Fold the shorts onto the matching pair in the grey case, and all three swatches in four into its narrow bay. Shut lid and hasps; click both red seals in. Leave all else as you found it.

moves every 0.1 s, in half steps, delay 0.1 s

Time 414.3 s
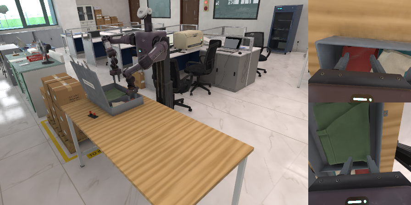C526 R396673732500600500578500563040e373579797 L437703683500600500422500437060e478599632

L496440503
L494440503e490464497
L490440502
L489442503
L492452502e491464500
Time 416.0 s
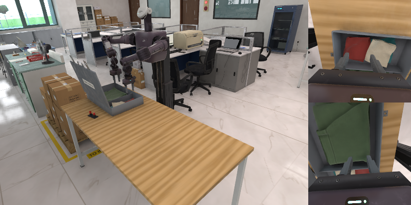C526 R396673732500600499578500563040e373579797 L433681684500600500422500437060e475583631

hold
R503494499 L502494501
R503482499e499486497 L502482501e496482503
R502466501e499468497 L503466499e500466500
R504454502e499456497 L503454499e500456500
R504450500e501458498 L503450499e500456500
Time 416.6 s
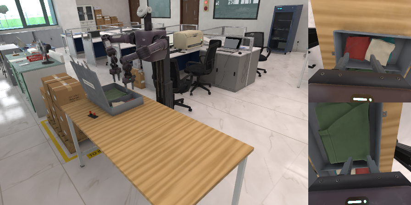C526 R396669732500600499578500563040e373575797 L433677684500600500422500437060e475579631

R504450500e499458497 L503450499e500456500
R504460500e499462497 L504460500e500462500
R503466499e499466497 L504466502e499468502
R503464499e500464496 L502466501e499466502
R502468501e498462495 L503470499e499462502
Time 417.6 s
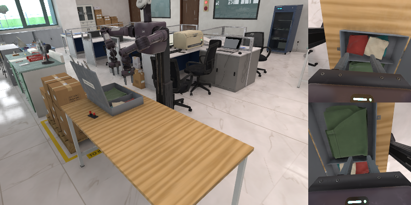C526 R397653732500600500578500563040e373559797 L433661684500600500422500437060e475563631

R498480492498500504500 L510496494500500500496
R490462481497500505500 L521494491500500500489
R485446469494500506500e499454481 L531494485
R479436464493500510500e500440482 L538494479500500500485
R474430459493500510500e503440481 L543494480
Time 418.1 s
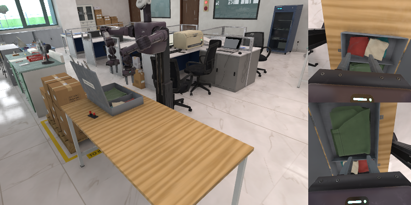C526 R394647729497600497578504563040e372554795 L436660682500600500422500437049e478562629

R474432459493500510500e505448482 L545494483500500500494
R470432459493500510500e508446481 L545496483
R470434459493500510500e510448481 L545498483500500500493
R468436458493500510500e513446480 L545498483
R468438458493500510500e513452480 L547498484500500500493
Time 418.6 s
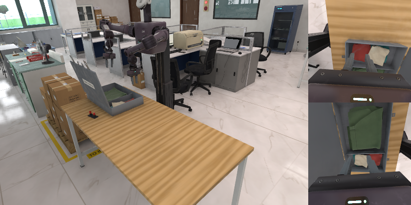C526 R385628717488599490577516562040e374538791 L448659676500600500422500437030e489561623

R467438455492500511500e509464482 L549498485
R464440456492500511500e508476481 L549500485500500500493
R463440455492500511500e507480483 L550500486
R461440454489500512500e507480483 L554500488501500498494
R458442455489500512500e508480481 L555502486
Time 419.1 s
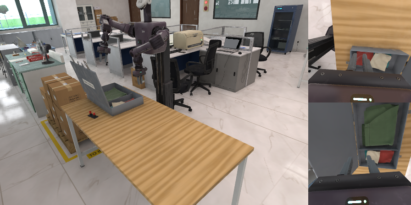C526 R375611705478596483574528561040e377528787 L461659672500600500423500437016e503560619

R460446456491500513500 L554504488
R466456462492500511500 L547504493
R474466473494500508500 L537502495
R486482488 L519500499
R496494498 L506500501498500499503
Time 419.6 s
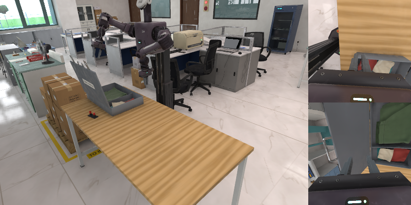C526 R365598693469592475571540558040e379524783 L474660669500600501423501437010e518561618

L501498503498500499503
L499498502500500500503
L499498502499500502495
hold
L504500502500500500500
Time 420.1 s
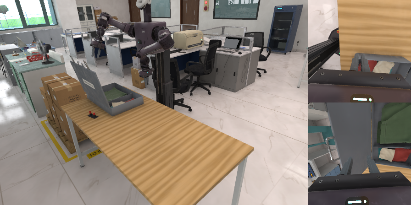C526 R364598693468591475571541558040e379524783 L474660668500600500423500437005e518561618

hold
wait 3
L501498503
R502498505
L501498503
hold
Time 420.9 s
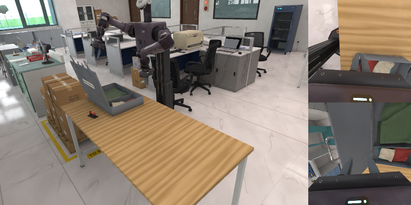C526 R364598693468591475571541558040e379524783 L474660668500600500423500437005e518561618

hold
R490494493499500502500
R478486482496500503500
R465480472494500506500
R457476466494500508500
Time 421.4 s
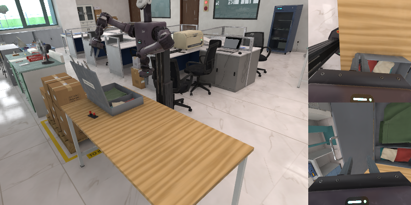C526 R360596690467591473570542557040e379524782 L474660669500600500423500437005e518561618

R454474462494500508500e505492473
R454474462494500506500e506492472
R463476471494500506500e501498476
R474484481495500504500e500500482
R487490491
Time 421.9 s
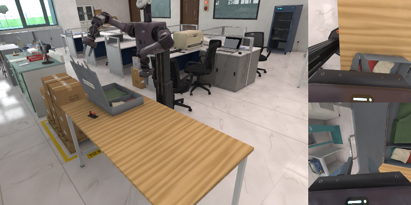C526 R348590680462587469567549555040e380523776 L474660668500600500423500437005e518561618

hold
hold
hold
R492500498501500498497
R480504491504500497493
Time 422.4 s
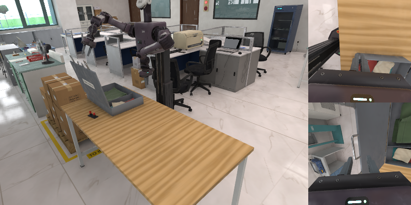C526 R347589680461587468567550555040e380522775 L474660669500600500423500437005e518561618

R471510487505500496500 L499500502
R467516485506500494494
R471518487506500492500
R477522488506500494497
R482528491506500494500
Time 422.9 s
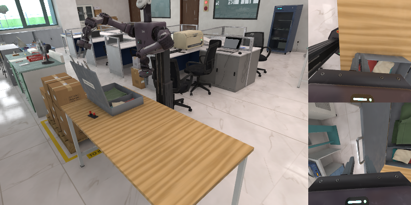C526 R339593675467590473570543557027e380524767 L474660668500600500423500437005e518561618

R487536491506500494500
R489538492503500495500
R490538493502500496497
R491530495
R495522497
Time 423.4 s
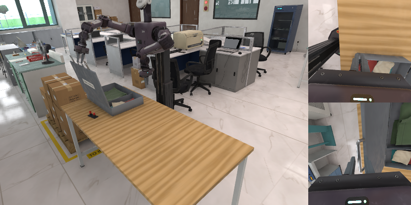C526 R335603672471593477572537559024e380529759 L474660669500600500423500437005e518561618

R497512501
hold
hold
hold
hold
R503498504500500500497
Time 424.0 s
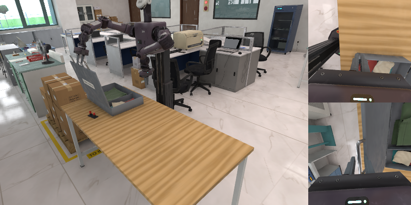C526 R334606671471593476572537559024e379531758 L474660669500600500423500437005e518561618

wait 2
R501498503499500502497
R501498503499500502497
R503498504500500500497
hold
R501500503500500500497
